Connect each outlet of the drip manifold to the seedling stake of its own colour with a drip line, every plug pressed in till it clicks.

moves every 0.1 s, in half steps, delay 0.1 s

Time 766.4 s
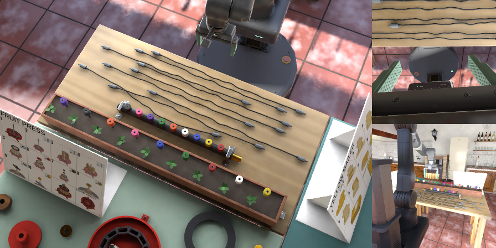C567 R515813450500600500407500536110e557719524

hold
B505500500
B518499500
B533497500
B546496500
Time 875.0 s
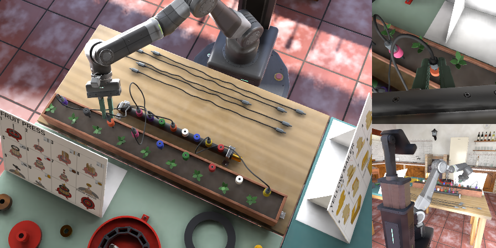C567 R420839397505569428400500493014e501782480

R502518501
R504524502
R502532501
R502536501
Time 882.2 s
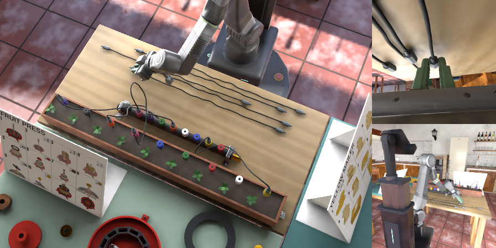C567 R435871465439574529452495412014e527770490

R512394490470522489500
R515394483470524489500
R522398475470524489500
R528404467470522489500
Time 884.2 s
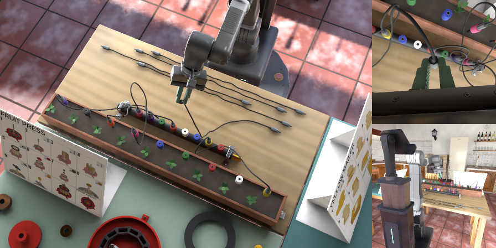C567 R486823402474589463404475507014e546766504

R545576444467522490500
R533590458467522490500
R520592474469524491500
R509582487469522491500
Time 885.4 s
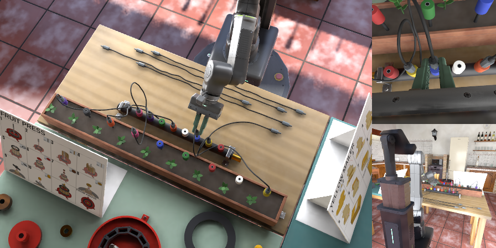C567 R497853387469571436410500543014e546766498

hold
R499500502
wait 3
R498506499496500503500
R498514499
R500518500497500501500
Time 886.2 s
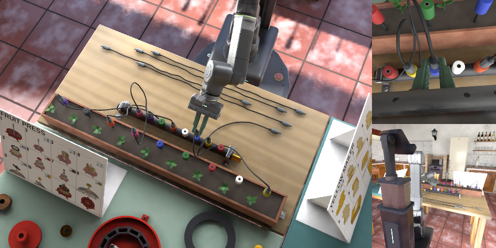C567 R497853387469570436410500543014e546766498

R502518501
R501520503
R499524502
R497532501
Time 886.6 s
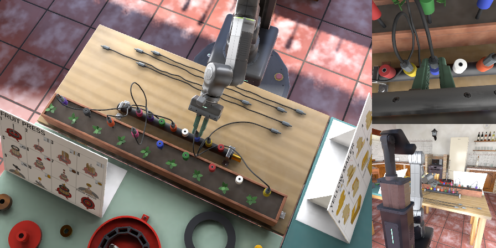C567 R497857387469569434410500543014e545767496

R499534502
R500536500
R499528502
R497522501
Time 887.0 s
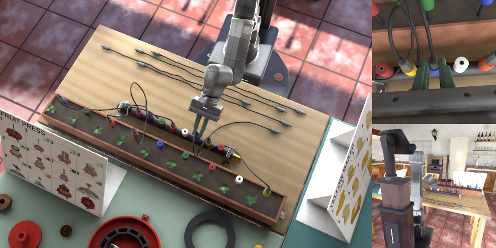C567 R497859387468567433410500543014e544767494

R497514501
R497506501
R499498502
R499496502
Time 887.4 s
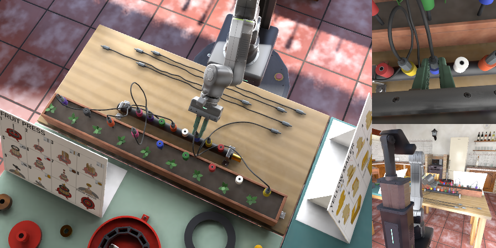C567 R497859387469568434410501543014e545767495

hold
hold
R499496502499500502510
hold
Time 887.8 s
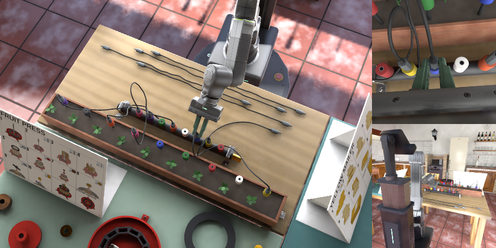C567 R497859387469569435410500543014e545767495

hold
hold
hold
hold
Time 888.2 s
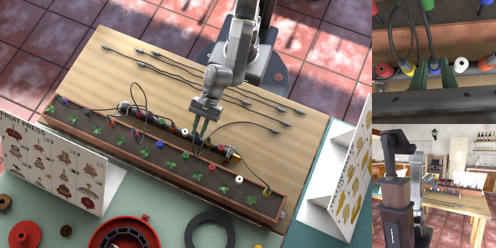C567 R497859387469569434410500543024e545767495

R501498503
R504490509
R509478518501502498500
R513460527505508491500
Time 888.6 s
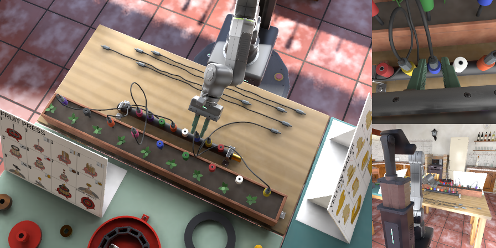C567 R497858388468569434410500543024e545767496

R518444530507514481500
R525436526511516474500
R527434521513518471500
R536434514513520471500
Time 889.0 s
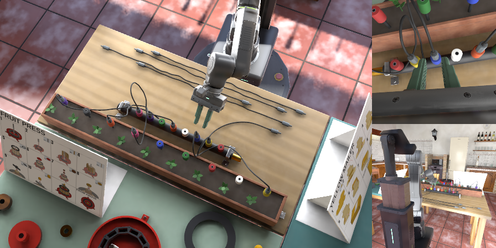C567 R501847394471575441414508551024e548765507

R543438509513520471500
R551446506513520471500
R559456504513522471500
R566468503513522471500
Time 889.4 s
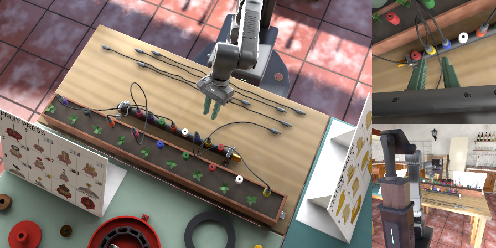C567 R512832396483587453428521566024e549765510

R571476503511520470500
R572484504511520470500
R572490504513520471500
R573498502513520471500
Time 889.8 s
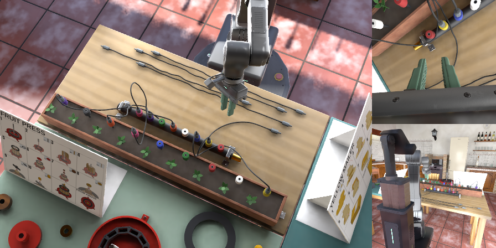C567 R525828397494592462443528577024e549765509

R575502503512520468500
R575508503512520468500
R574512505511520470500
R571522503513520471500
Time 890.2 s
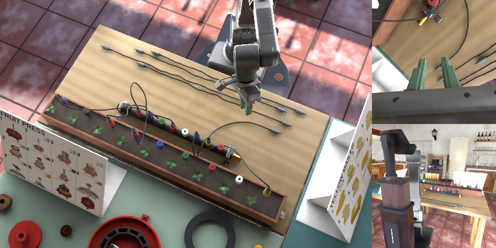C567 R541828397510595470462531587024e549765506

R568528504513520471500
R562538503511520470500
R556546504511520470500
R548554502511522470500
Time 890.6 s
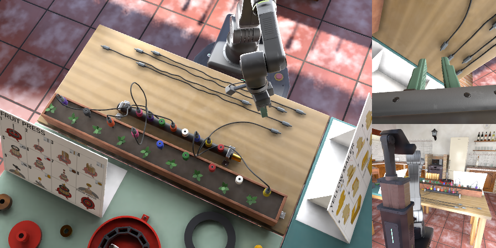C567 R558836398529593477486528595024e550766502

R539562502511522470500
R530566502511520470500
R522568500511520470500
R518570500513520471500
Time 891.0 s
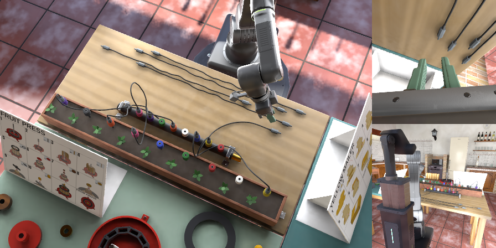C567 R566850398545587479507520598024e550766497

R514570498513520471500
R513564497511520470500
R510556498510520472500
R507538499510516476500
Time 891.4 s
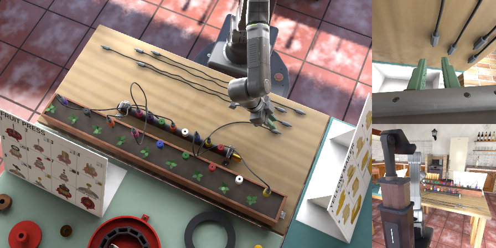C567 R569863398559578479523509597024e549768489

R504522500507512481500
R502510501
R501502503501502498500
hold
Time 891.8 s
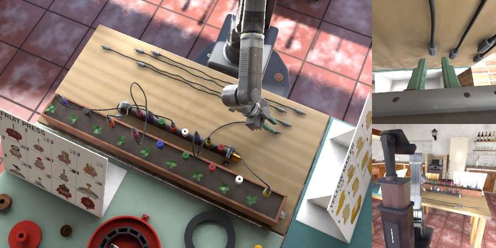C567 R570869397567571477532500595024e547769483

hold
R503512499500506500500
R506526497500512500500
R506530497500510500500
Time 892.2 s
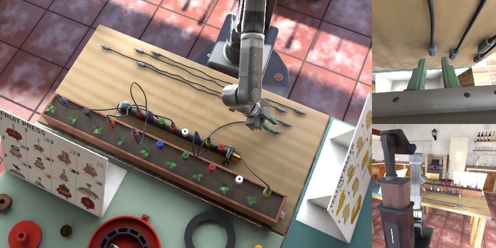C567 R570870397566571476534500594024e547769483

R504524500
R502514501498502499500
R500506500
hold
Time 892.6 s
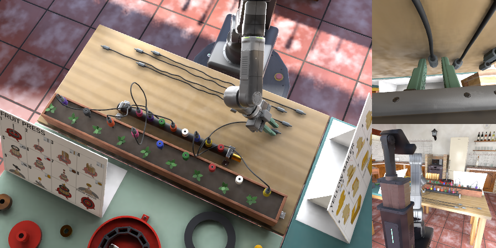C567 R571875397565571473538500592024e547770481

hold
R499500502500500500476
hold
hold
hold
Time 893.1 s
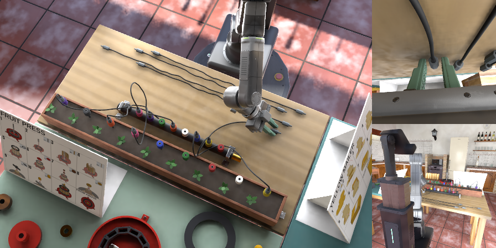C567 R571876397565571473539500592022e547770480

hold
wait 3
R501482503497494510500
R499460502494488517500
R497432501490482524500
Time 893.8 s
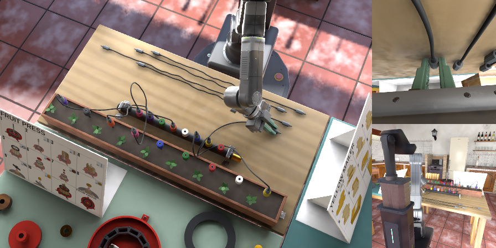C567 R571873397563573474536503593014e548769484

R491414500490480528500
R483404498489478530500
R473404495489478530500
R461410493490478528500
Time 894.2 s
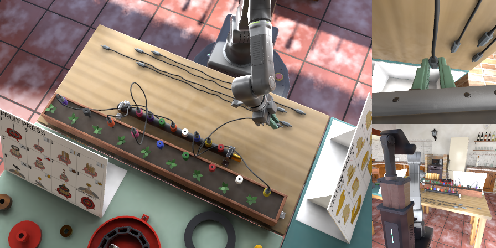C567 R569857397552582476522515596014e550767494

R450416492490478528500
R436428489489478530500
R426438486489478530500
R418450485489478530500
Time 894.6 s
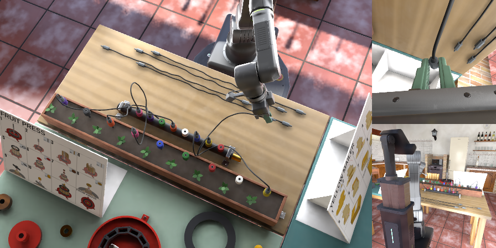C567 R559839395537590476501525597014e549766499

R412462484489478530500
R408470482489480530500
R405476483489480530500
R404480482489478530500
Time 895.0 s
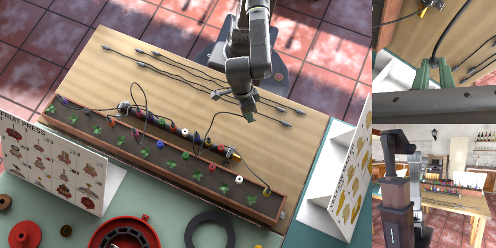C567 R537830390519594473476531592014e548767496

R402486481489478530500
R401490483489478530500
R403490483488478532500
R404494482488480532500
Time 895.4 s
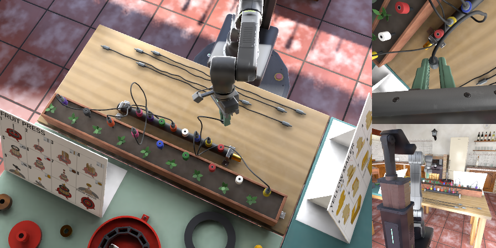C567 R516827386503594467454531583014e545767492

R404496482489480530500
R401498483489478530500
R403500483487478529500
R404502482486478531500
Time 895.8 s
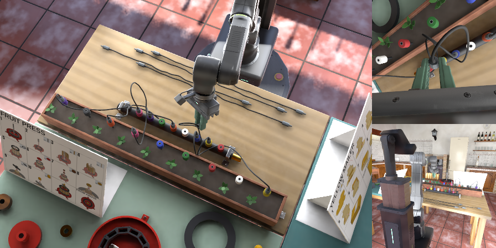C567 R498826382490591459437526573014e543768490

R404504482488480532500
R403508483489480530500
R407514483489478530500
R428530487489478530500
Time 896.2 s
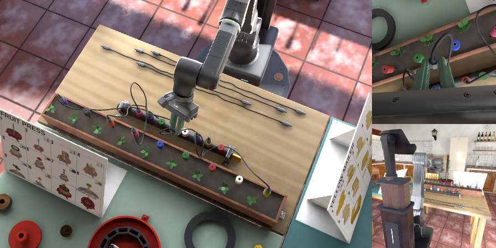C567 R476828378478583449422516560014e538769486

R453544491487480529500
R479540496489482526500
R495526502493488519500
R501512503497494510500
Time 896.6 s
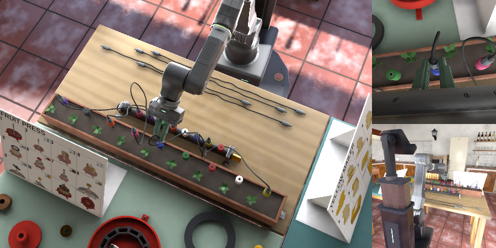C567 R465835375470573438411503546014e535770484

hold
R502500501
hold
R502500501
R504506502497500501500
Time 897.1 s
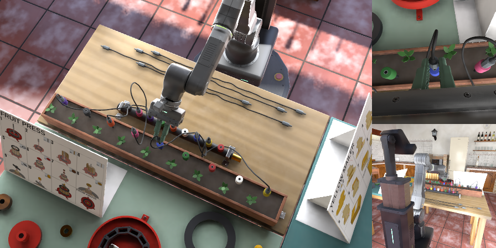C567 R465837376469571437410500544014e536770484

R504514502
R504518502497500501500
R502518501
R501520503
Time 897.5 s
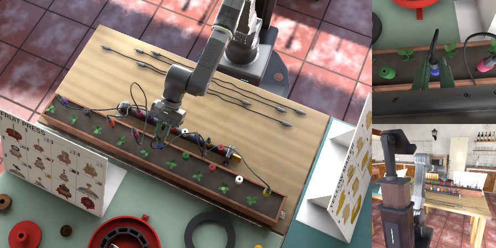C567 R465840376469570436410500544014e536770484

R501524503
R500532500
R500538500
R500540500
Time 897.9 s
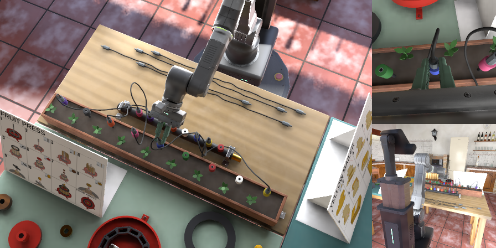C567 R465842376468568434410500544014e535770484

hold
R502522501
R502514501
R502504501
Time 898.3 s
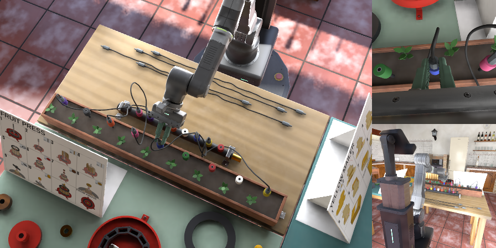C567 R465843376468567434410500544014e535770483

R502498501
R502496501
hold
R501496503
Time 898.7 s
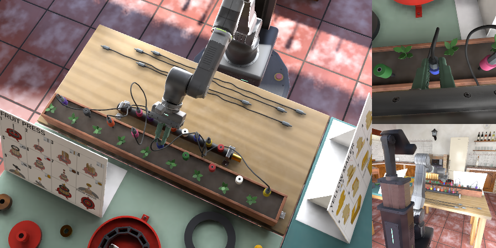C567 R465843376468570435410500544014e535770483

hold
R501496503500500500510
hold
hold
hold
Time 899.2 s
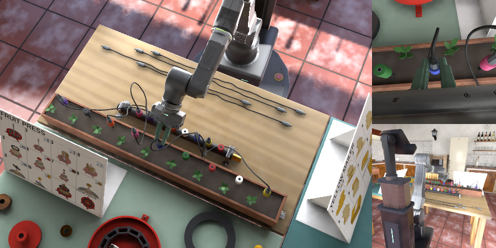C567 R465843376469570435410500544025e535770483

R503498504
R506488510
R510476521502498501500
R515460537510492503500
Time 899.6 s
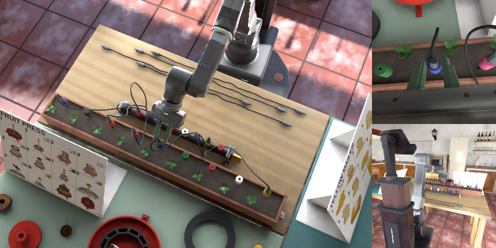C567 R465842376469570436410500544024e536770484

R515448549518486505500
R507446560525482508500
R496454568528480510500
R486468574530478511500
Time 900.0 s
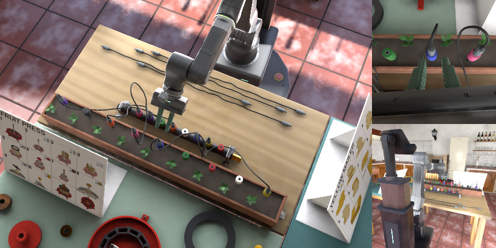C567 R468833386471576441407492535024e539768492

R482480578530476511500
R481488580531478509500
R480490582533478510500
R478494581532478512500
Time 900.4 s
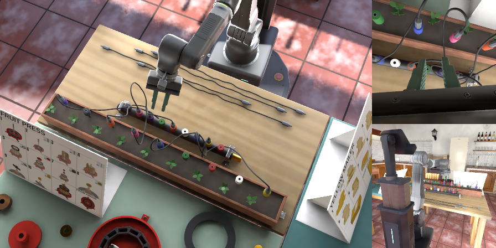C567 R464827403474585455404478515024e541767498

R481498580530478511500
R481500580531478509500
R481502580531478509500
R478506581530478511500
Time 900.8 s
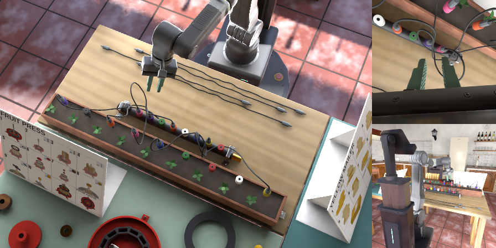C567 R459827422473592473405469490024e542766502

R481508580530478511500
R481510580532478512500
R479514579532480512500
R480518578530480511500
